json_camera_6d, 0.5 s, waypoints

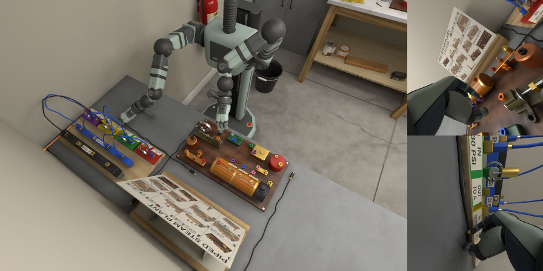R -449 -80 1216, -59 19 79, -58 58 -57, 12, tips 11 22 104, 13 57 105, 6 36 62, -8 34 55. L 88 -33 1000, 20 70 69, 29 -71 64, 14, tips 13 -21 104, 13 -58 105, 5 -36 62, -9 -33 55. Base. Camera 994, -5 -51 -86
{"right": {"position": [-0.449, -0.080, 1.216], "rotation": [0.561, 0.796, 0.228, -0.583, 0.576, -0.573], "gripper": 0.012, "thumb": [0.011, 0.022, 0.104], "index": [0.013, 0.057, 0.105], "middle": [0.006, 0.036, 0.062], "ring": [-0.008, 0.034, 0.055]}, "left": {"position": [0.088, -0.033, 1.000], "rotation": [-0.934, -0.074, 0.348, 0.295, -0.710, 0.639], "gripper": 0.014, "thumb": [0.013, -0.021, 0.104], "index": [0.013, -0.058, 0.105], "middle": [0.005, -0.036, 0.062], "ring": [-0.009, -0.033, 0.055]}, "base": [0.000, 0.000, 0.000]}

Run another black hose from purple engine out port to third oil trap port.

{"right": {"position": [-0.440, -0.088, 1.222], "rotation": [0.585, 0.769, 0.255, -0.587, 0.620, -0.521], "gripper": 0.014, "thumb": [0.013, 0.020, 0.105], "index": [0.013, 0.057, 0.105], "middle": [0.006, 0.037, 0.063], "ring": [-0.008, 0.034, 0.055]}, "left": {"position": [0.088, -0.033, 1.000], "rotation": [-0.934, -0.074, 0.349, 0.295, -0.710, 0.639], "gripper": 0.014, "thumb": [0.012, -0.020, 0.104], "index": [0.013, -0.058, 0.105], "middle": [0.005, -0.037, 0.063], "ring": [-0.009, -0.033, 0.055]}, "base": [0.000, 0.000, 0.000]}
